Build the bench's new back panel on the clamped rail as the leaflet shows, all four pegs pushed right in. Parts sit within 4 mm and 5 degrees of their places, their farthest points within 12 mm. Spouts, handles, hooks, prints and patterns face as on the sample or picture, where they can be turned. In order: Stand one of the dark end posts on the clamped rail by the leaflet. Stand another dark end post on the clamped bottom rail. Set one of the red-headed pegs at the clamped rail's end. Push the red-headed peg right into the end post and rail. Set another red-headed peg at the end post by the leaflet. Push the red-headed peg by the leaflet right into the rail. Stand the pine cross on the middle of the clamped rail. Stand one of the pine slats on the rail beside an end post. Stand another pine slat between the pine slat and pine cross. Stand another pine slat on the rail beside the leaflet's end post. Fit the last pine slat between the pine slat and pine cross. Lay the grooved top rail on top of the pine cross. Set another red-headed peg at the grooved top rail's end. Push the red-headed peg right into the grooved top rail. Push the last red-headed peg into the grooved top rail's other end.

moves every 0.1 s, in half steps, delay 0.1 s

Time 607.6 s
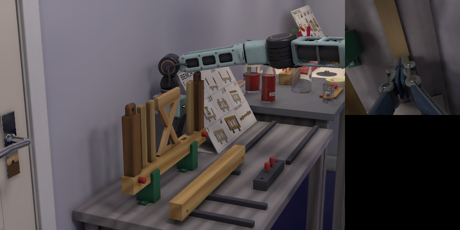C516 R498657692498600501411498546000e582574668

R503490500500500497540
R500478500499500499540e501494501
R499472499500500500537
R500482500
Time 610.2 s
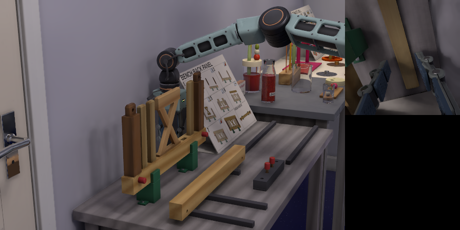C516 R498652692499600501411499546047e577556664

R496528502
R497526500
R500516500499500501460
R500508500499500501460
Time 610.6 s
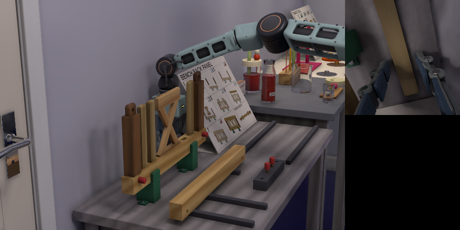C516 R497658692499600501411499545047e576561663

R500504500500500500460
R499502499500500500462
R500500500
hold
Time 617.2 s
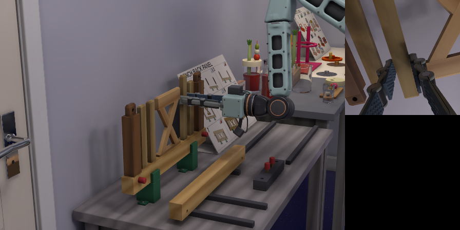C516 R512607663410500544456500410027e582523653

R500512500
R500510500
R500510500
R500510500
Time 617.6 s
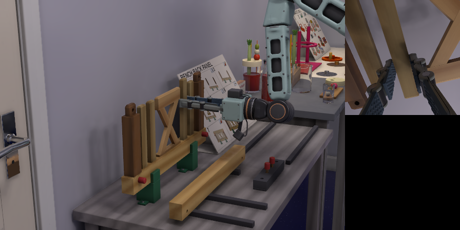C516 R512610663410500544456500410027e580526654

R500512500
R500512500
R500510500
R500510500
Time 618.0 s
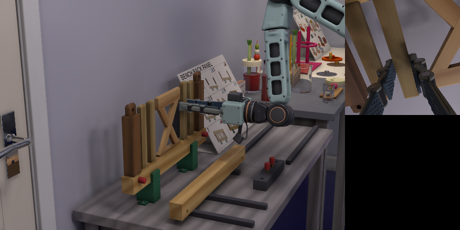C516 R512612663410500544456500410027e579528655

R501510501500500500510
R501506501500500500507
hold
hold
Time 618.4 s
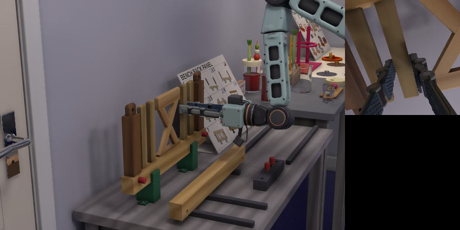C516 R512614663410500544456500410033e579530655

hold
hold
hold
R501500499
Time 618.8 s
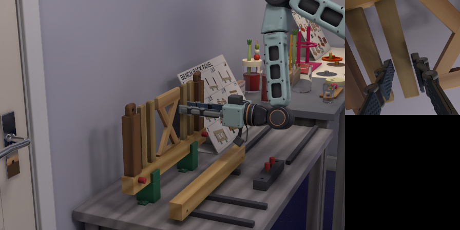C516 R513614663410500544456500410034e579530655

R507500495
R514500491e505506507
R524502486499502499500
R532504483496504499500
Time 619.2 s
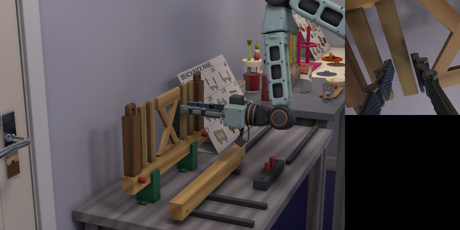C516 R514614662410500544456500410034e579530656

R532506478490508499500
R525510476484512496500
R513514480479516494500
R502516483474518493500
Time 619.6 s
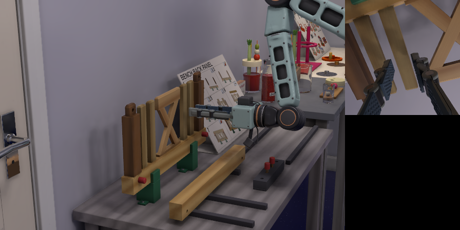C516 R520616657413505549451495413034e579531656

R497516483473520491500
R497516483473520491500
R498516482470520491500
R499516483470522491503
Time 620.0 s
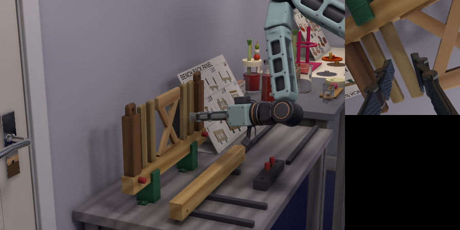C516 R520619653422521559438482424034e580529656

R499514483471522490500
R499514483471520490506
R501512484471520493500
R504512484471520493504e517490511
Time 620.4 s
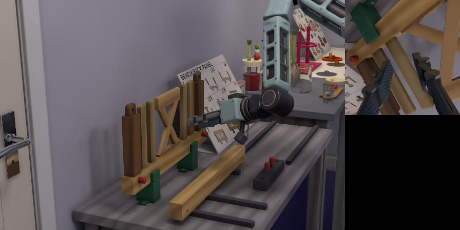C516 R520623649436542564423470443040e583525656

R505512483471520490500e519492512
R505510483471520490503
R505510483471520490500
R506510484471522490504
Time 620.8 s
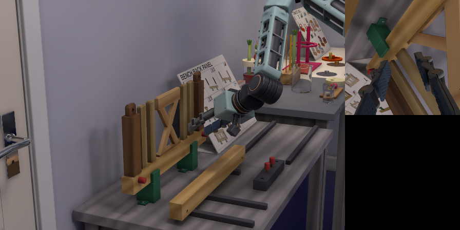C516 R521625646448558563415466461047e586524658

R508510483470522491500
R506510481470520491503
R506510481471520490500e516508518
R505512480471520490500e514514521
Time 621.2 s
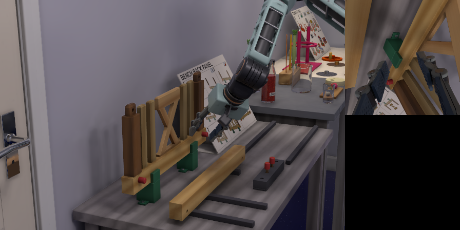C516 R523627642462574555408466483055e590522660

R505512480471520490500e512514519
R506510479471520490500e512516519
R509510478471520490500
R506512479470520491500
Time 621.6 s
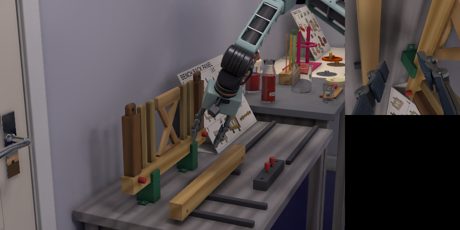C516 R524629637476587542404472504054e592526664

R505512477471520490500
R506510479471522490500
R506510476471520490500
R505512477473520491500
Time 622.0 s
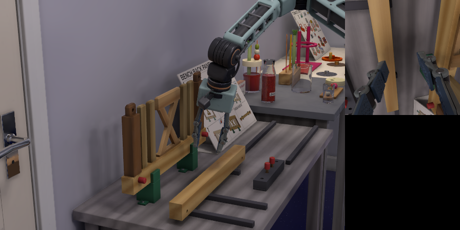C516 R525632632488596525405482525054e594530668

R505520480476518491500
R505526483479514494500
R504528487483512495500e503538517
R504526490487510496500
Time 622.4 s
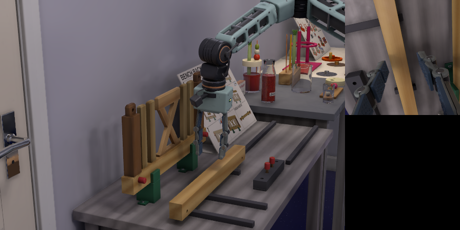C516 R526636628497600507408494540055e595537672

R501520493491506498500
R500512497
R500506500
hold
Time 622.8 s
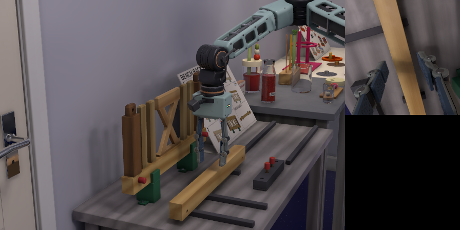C516 R527640626499600501410499545055e595542674

hold
R501506499499500499500
R501512499
R501520499
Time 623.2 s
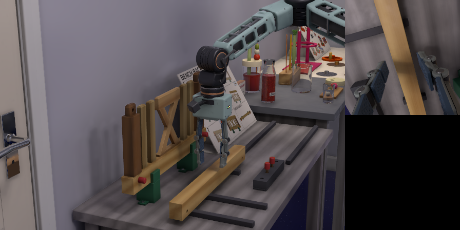C516 R527641626500600500410500545054e595543674

R500524500
R500528500
R500528500
R501528499
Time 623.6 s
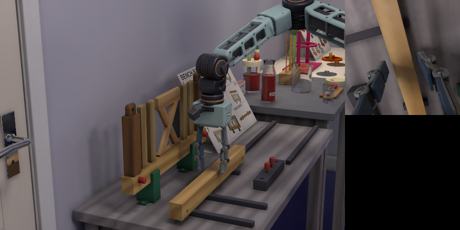C516 R527647626500600500410500545054e594545674

R500528500e492522500
R499520499
R500512500500500500460
R500506500500500500460
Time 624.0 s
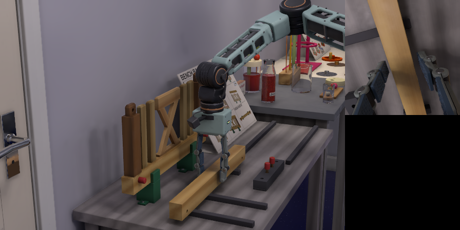C516 R527652626500600500410500545054e593549674

R500504500500500500460
R500502500500500500460
R501500501500500500465
hold
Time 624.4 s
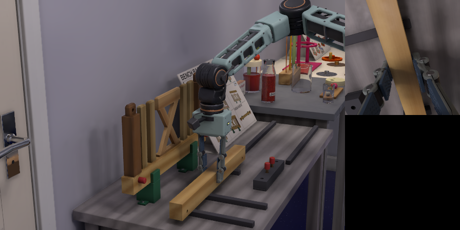C516 R527652626500600500410500545035e592549674

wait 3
R500494500
R500486500
R499468499
R497452497
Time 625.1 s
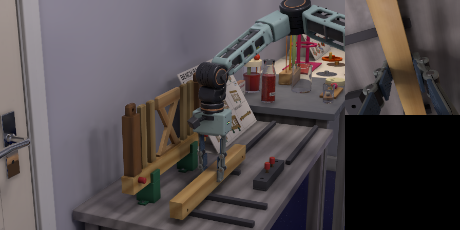C516 R527651626500600500411500545035e593548674

R496432496e511466497
R493418499e513462495
R492406500e512458492
R490402502e512454490
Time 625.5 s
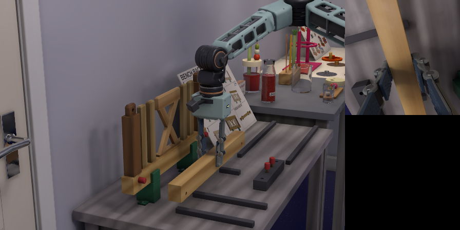C516 R526638625500600500410500545035e595541673

R487402502e511454488
R486402503e509458487
R482404508e505464486
R475408512501500501500
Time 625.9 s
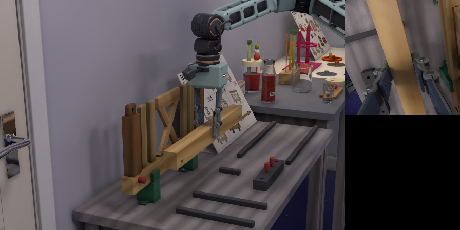C516 R523614626500600500410500544035e598530670

R468412517
R463418520
R456422524
R450428527
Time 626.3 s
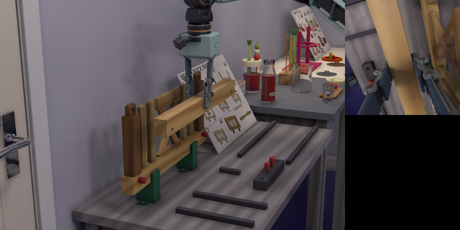C516 R517597629499600500410499544035e597525667

R447436530500500500500
R445446530
R447462528e459510473
R453476524
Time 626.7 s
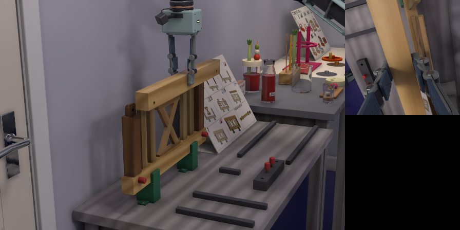C516 R506583636500600499410500544035e590523661

R464492518
R474500517
R483504509
R493504505
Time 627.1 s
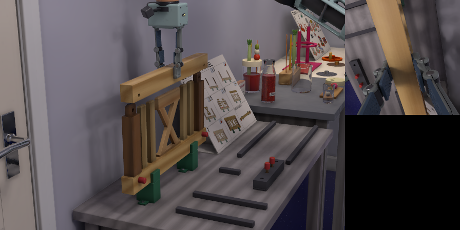C516 R497580640500600500410500544035e583526656

hold
R500500500
hold
R500498500
hold
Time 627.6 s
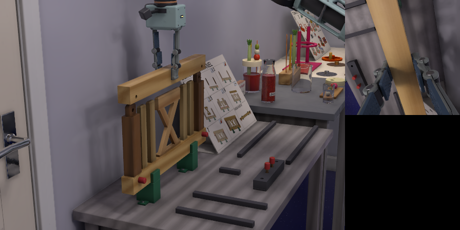C516 R496581641499600500410499544035e582526656

hold
R501500499
R501504499
R501508499
R501512501
R501516501
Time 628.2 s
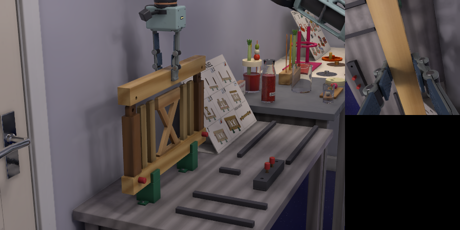C516 R496583640499600500410499544035e582527657

R500520500
R500522500
R500524500
R500522500499500499500
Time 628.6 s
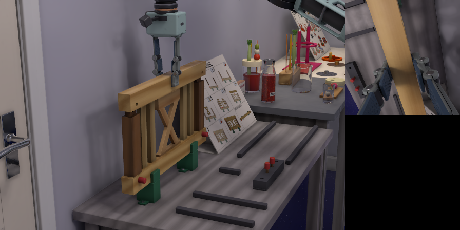C516 R497587641499600500410499544035e582528658

R500522500
R499522501
R499522501501500499500
R499528501
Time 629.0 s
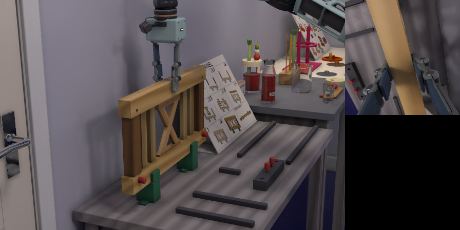C516 R497590641500600500410500544035e582530658

R497530503500500497500
hold
hold
hold
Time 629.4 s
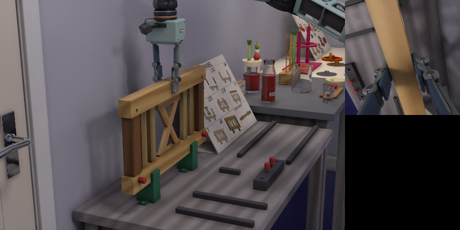C516 R496591641500600500410500544035e581530658

R499518501
R500512500
R500506500500500500500
R500500500
R500498500
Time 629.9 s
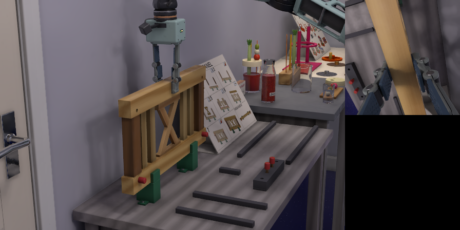C516 R496591641500600500410500544035e582530658

R501500499500500500518
hold
R500498500
hold
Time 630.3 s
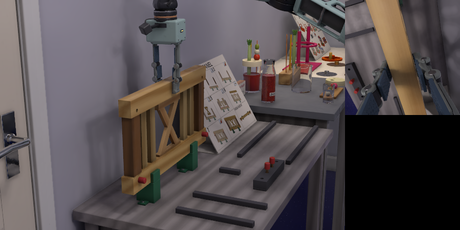C516 R497591640500600500410500544050e582530658

R500500500
hold
hold
R500492500
R500482500
